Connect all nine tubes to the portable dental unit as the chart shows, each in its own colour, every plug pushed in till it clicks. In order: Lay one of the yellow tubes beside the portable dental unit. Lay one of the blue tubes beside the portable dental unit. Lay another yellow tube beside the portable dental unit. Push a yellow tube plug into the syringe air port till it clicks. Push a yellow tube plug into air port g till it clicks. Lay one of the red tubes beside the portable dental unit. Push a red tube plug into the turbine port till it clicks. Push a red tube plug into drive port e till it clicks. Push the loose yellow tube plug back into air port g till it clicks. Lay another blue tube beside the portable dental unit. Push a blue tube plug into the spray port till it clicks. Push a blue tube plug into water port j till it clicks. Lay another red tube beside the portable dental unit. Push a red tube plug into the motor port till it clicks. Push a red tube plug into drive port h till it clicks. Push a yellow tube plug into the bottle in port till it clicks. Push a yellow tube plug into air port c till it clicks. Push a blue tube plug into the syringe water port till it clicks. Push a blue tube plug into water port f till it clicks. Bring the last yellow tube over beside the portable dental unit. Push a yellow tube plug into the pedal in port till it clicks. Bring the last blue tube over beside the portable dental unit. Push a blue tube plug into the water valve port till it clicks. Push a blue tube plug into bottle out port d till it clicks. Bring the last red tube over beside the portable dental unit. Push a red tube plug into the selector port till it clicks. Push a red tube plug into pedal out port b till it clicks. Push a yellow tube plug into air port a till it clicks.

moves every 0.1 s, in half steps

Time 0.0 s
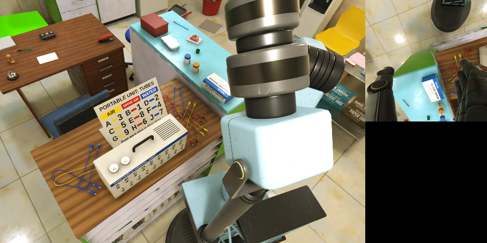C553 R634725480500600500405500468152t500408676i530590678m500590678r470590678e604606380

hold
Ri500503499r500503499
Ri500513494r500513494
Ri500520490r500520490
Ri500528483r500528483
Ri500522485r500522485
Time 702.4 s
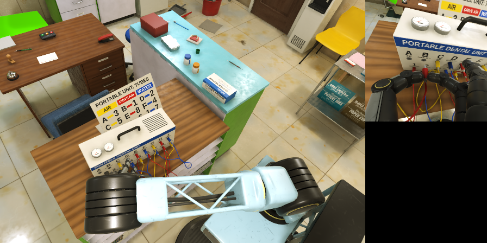C553 R439786370468562572585485551007t500482658i530595676m500512660r470605672e475631290

R488576524
R484544529
R486518523t500516490m500476484
R493506513
R496502504
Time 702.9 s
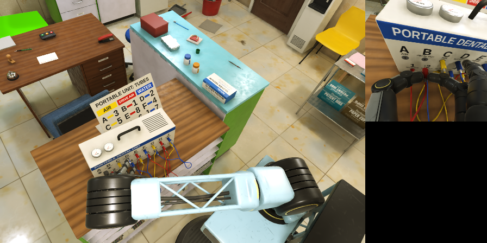C553 R436795376470562572586484549007t500482658i530595676m500512660r470606672e471643294

hold
R499500501
Re501502490
hold
hold
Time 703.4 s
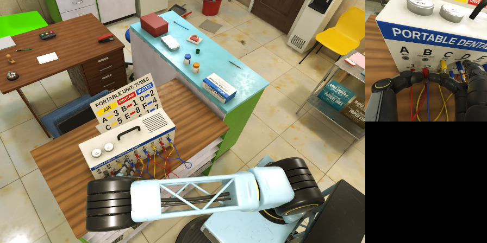C553 R436795376470562572586484549007t500482658i530595676m500512660r470606672e472643293

hold
hold
hold
hold
R497498503504500501500
R496498507507500504500
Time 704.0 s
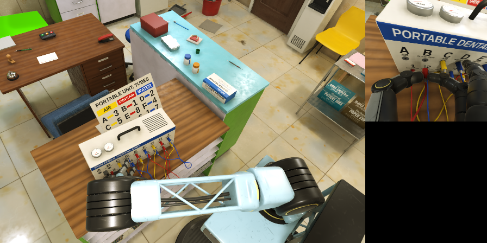C553 R436795376470561573586484549007t500482658i530595676m500512660r470606672e472644293

R495498509507500504500
R496498507506500503500
R497498506504498501500
hold
R497500503
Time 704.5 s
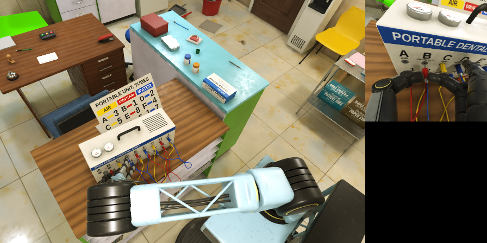C553 R435795378469557576586484548007t500482658i530595676m500512660r470607671e471646292

hold
hold
hold
R497500503501498501500
R496500504
R496500504
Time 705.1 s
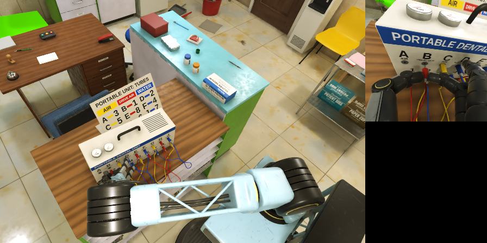C553 R435795378468557576587485548007t500482658i530595676m500512660r470607671e471647292

hold
hold
R496500501
R493500504
R493498507
R493498507
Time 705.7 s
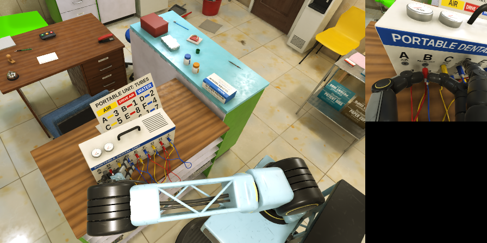C553 R434795379468557576587485547007t500482658i530595676m500513660r470609670e471647292

R492498509501500499500
R492500509501502499500
R492500511501502501500
R492500511501502501500
hold
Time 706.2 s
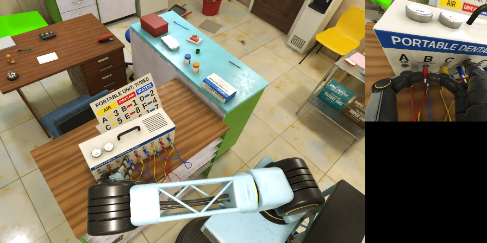C553 R433795379471556578588484544006t500483658i530595676m500512660r470610669e471648293

hold
hold
R497498506
R500498500r500499500
Rt500512493i500508496m500482489r500504497
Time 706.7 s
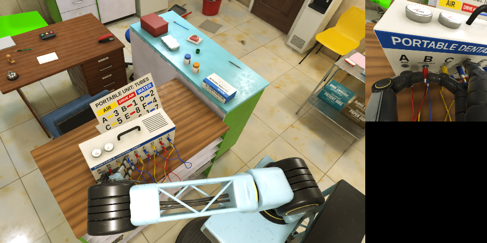C553 R433795379471556578588484544006t500483658i530595676m500512660r470609669e471648292

Rt500504497i500520489m500495496r500509493
Rt500499499i500522487m500504499
Rt500498500i500520487m500505500r500515487
Ri500513490m500506500r500515487
Ri500508493m500503501r500514487
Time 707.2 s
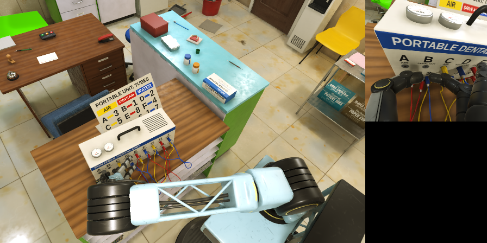C553 R433795380471556578588484545011t500482658i530621660m500516660r470620661e471648292

Rt500499500r500506494
R501500499r500502498
R507500493496496499500r500502498
R512500484494492497500
R515502481493490496500r500503497
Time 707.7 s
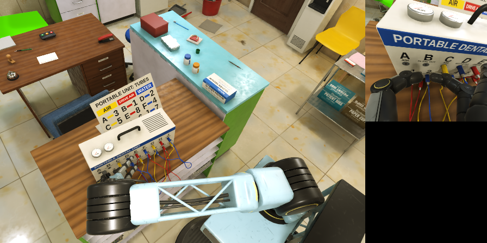C553 R434795378469558575586484548013t500481658i530625657m500518660r470623658e471646292

R512508484494492497500
R510516493497496497500
R506522500499498499500
R501514501
hold
